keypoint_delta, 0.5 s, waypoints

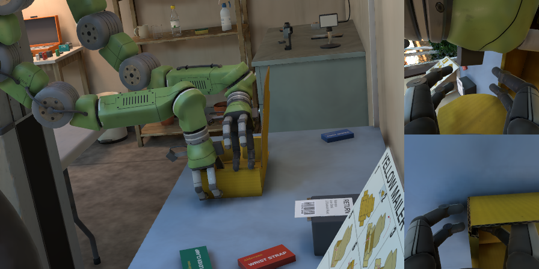R -46 583 1323, 15 99 3, 19 -5 98, 23, tips 19 -20 130, 18 20 131, -18 20 131, -18 -20 130. L 26 472 1283, -10 53 -84, 14 84 52, 71, tips 18 44 145, 18 -42 145, -18 -43 145, -18 44 145. Base. Camera 594, -4 30 95, 99 13 0

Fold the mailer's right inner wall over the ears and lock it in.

R502501500499500495501500504t500500500i500500500m500500499r500500500 L499486498497510507496487494t500511500i500500500m500500499r500523497 B500500500
